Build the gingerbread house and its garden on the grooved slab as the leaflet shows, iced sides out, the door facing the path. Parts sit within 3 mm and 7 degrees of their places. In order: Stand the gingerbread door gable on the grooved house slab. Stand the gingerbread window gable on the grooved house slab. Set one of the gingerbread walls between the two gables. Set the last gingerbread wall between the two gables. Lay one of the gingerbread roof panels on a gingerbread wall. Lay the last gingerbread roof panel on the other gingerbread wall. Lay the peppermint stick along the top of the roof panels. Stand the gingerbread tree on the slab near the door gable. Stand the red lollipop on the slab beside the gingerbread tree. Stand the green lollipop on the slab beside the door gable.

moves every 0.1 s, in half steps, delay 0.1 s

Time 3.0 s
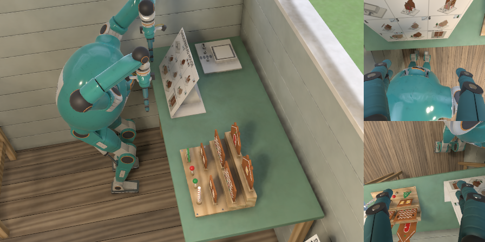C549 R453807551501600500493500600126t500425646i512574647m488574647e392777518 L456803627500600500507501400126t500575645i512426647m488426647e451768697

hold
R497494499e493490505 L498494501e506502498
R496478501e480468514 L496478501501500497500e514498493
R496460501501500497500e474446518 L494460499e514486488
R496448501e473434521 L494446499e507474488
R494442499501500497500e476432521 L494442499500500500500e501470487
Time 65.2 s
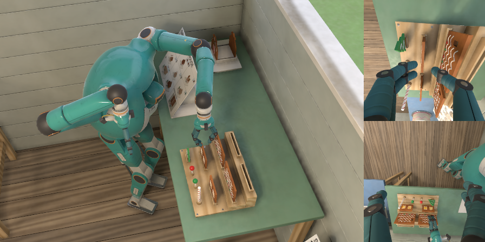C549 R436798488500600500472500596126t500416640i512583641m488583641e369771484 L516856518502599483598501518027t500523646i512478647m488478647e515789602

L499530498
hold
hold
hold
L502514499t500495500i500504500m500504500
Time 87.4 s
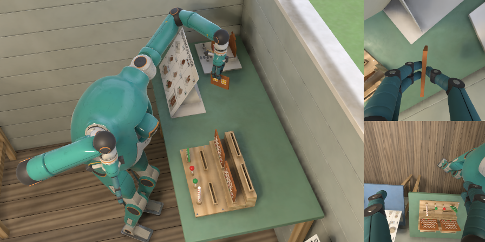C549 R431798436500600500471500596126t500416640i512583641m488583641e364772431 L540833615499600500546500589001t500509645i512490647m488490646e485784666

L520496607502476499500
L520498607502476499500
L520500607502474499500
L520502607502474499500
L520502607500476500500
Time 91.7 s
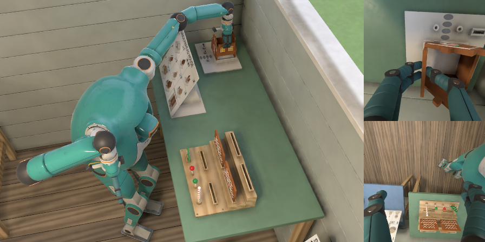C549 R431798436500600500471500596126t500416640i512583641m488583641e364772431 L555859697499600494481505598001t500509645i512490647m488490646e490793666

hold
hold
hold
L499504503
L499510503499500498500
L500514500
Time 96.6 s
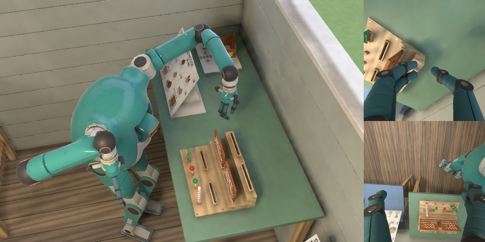C549 R431798436500600499471500596126t500416640i512583641m488583641e364771431 L547845549503599487576506564027t500523645i512478647m488479646e520785624

L496490391498522497500
L495490390499522496500
L493490391499522496500
L493490391498522497500
L496490391498524497500
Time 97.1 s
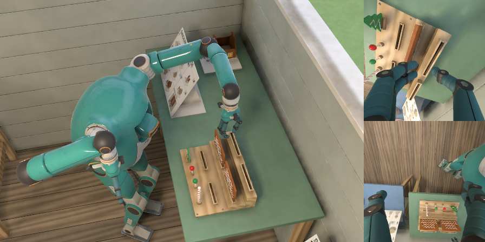C549 R431798436500600499471501596126t500416640i512583641m488583641e364771431 L545843519503599486588504547027t500523645i512478647m488479646e525785597

L496492391498524497500
L495494390498522497500
L493498391498522494500
L495510397498522494500
L496526409498522497500
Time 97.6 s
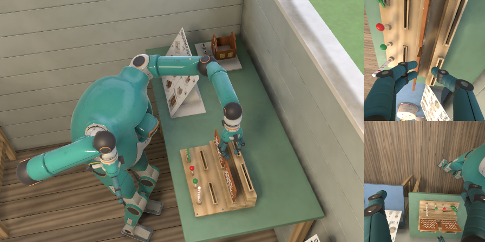C549 R431798436500600499471501596126t500416640i512583641m488583641e364771431 L543842489502599484596502526027t500523645i512478647m488479646e519789566

L498538436498514497500
L500540464
L503526486
hold
hold
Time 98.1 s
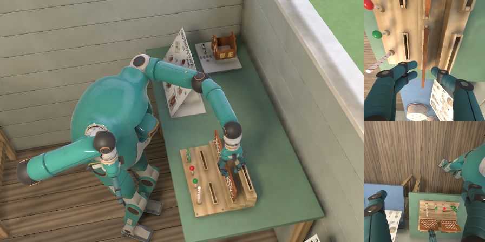C549 R431798436500600500471500596126t500416640i512583641m488583641e364772431 L543850476502599483598501518027t500523645i512478647m488479646e514794556

hold
L499514498501500502500t500496500i500504500m500503500
L499528496t500495500i500505500m500504500
L498534494i500505500
L501532494t500495500i500505500m500504500
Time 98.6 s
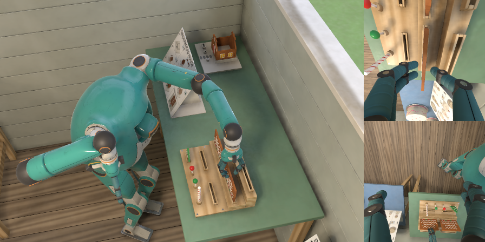C549 R431798436500600500472500596126t500416640i512583641m488583641e364772431 L542853476501599484598502518021t500519645i512482647m488481646e514797555

L501520497t500495500i500505500m500504500
Lt500495500i500505500m500504500
Lt500495500i500505500m500504500
Lt500495500i500505500m500504500
Lt500495500i500505500m500504500
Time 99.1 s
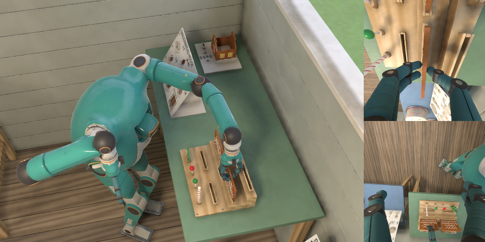C549 R431798436500600500471500596126t500416640i512583641m488583641e364771431 L542857475502599484598501518008t500512645i512488647m488486646e514798554

Lt500501500i500501499m500504500
Lm500504500
L500498500t500490496i500509497m500505498
L500486500t500479490i500515494m500511495
L500470500t500473485i500520491m500516492
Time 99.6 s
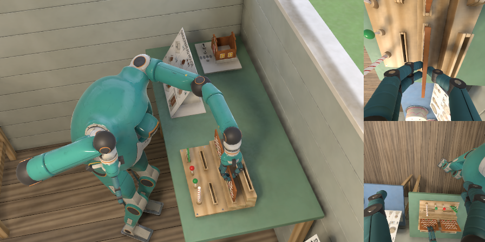C549 R431798436500600500471500596126t500416640i512583641m488583641e364772431 L542856475502599484598502518003t500510645i512490647m488490646e514798554

L502462499t500475486i500520490m500517491
L503462501i500521490
L506458505501502502500t500477487
L513450513501504502500
L521440527502506503500
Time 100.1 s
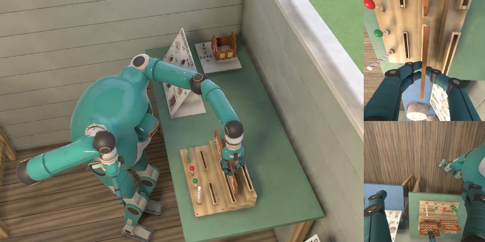C549 R431798436500600500471500596126t500416640i512583641m488583641e364772431 L544844476501599484599502517002t500509645i512490647m488490646e512792553

L523434545503510505500
L522442567505514507500
L518454587505516507500
L510476600506516508500
L505496606506516508500
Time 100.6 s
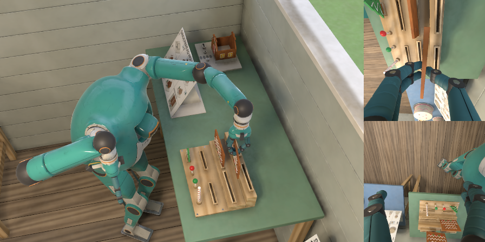C549 R431798436500600500471500596126t500416640i512583641m488583641e364771431 L549831496493599488600507504002t500509645i512491647m488490646e518785568

L503506607506518508500
L503506607507518510500
L503502607507518510500
L503498607507518510500
L500498607507518510500
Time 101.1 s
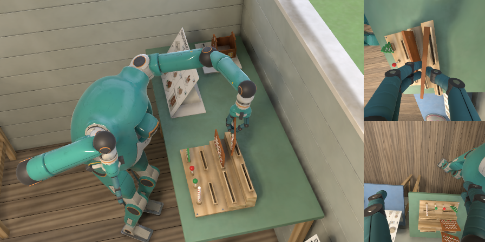C549 R431798436500600500471500596126t500416640i512583641m488583641e364772431 L550832526484599495598515488002t500509645i512491647m488490646e525786594

L496500607507518510500
L493500607507518510500e494496579
L493498607507518510500
L495496605507518510500e482490573
L496496607507518510500e479484565
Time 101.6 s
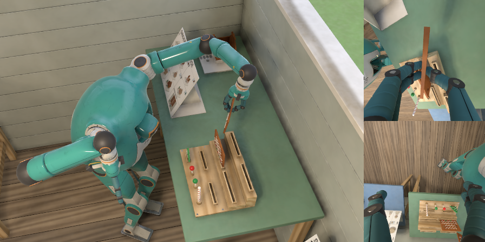C549 R431798436500600500471500596126t500416640i512583641m488583641e364772431 L549831556476597504593525473002t500509645i512491647m488490646e523785615

L496496607507518510500e475482563
L497496606507520510500i500522489e472478558
L499494605506520508500e471478554
L500494607506518508500e472484551
L500498607507518510500e470482545
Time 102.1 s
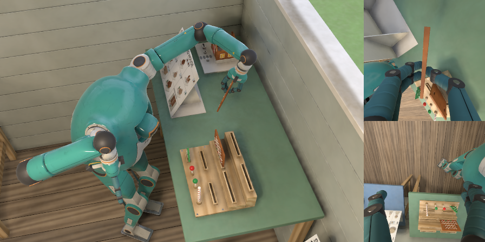C549 R431798436500600500471500596126t500416640i512583641m488583641e364772431 L548830585469594514584534458001t500509645i512491647m488490646e515780632

L500498607508518509500e471482539
L503498607507520507500e473484535
L503500607506520508500e473488535
L503500607507518510500e474488533
L503502607508518509500e475496527
